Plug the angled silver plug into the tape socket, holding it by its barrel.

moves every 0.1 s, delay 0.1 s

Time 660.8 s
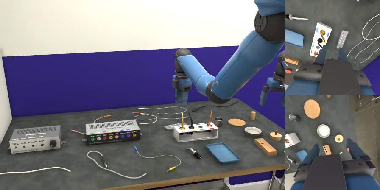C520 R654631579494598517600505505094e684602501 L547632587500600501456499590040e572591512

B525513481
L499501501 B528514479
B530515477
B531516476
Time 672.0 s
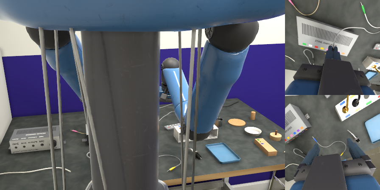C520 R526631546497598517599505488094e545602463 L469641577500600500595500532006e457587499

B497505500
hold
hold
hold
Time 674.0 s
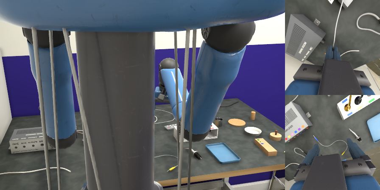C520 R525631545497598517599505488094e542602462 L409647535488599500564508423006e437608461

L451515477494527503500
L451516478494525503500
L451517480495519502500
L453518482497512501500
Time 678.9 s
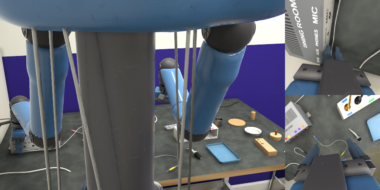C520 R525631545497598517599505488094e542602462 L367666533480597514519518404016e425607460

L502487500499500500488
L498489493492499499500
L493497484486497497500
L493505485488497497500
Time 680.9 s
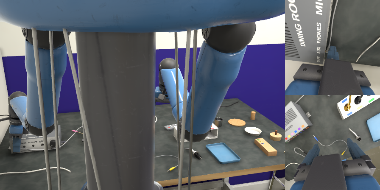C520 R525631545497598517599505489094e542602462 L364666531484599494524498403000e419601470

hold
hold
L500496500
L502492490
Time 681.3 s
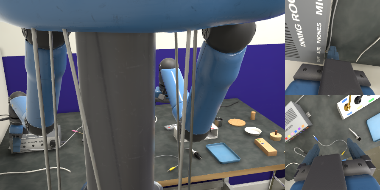C520 R525631545497598517599505488094e542602462 L364666531484599494524498403000e419601470

L504484482
L505477476500500501540
L504471478500500500540
L503468483500500500540
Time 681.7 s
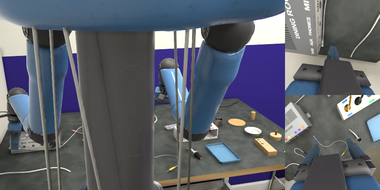C520 R525631545497599517599505488094e542602462 L366658524483598496523500403000e423605463

L502467488500500500540
L502468491500500500540
L502475494499500499540
L501483496499500499540
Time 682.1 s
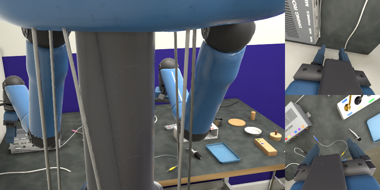C520 R525631545497598517599505488094e542602462 L367643519483598497523501403054e424607460

L500491498500500500533
L500497499
hold
hold
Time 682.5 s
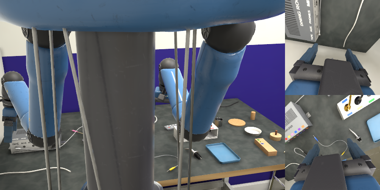C520 R525631545497598517599505488094e542602462 L367640518483598496523500403094e424606460

hold
hold
hold
hold
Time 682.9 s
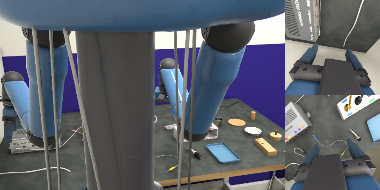C520 R525631545497598517599505488094e542602462 L367640518483598496523500403094e424606460

hold
hold
hold
hold
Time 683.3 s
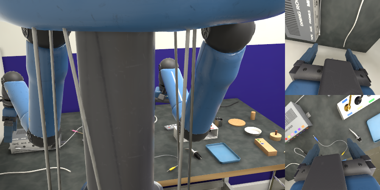C520 R525631545497598517599505488094e542602462 L367640518483598496523500403094e424606460

hold
hold
hold
hold
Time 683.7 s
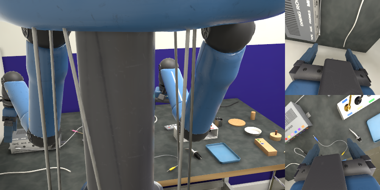C520 R525631545497598517599505488094e542602462 L367640518483598496523500403094e424606460

done
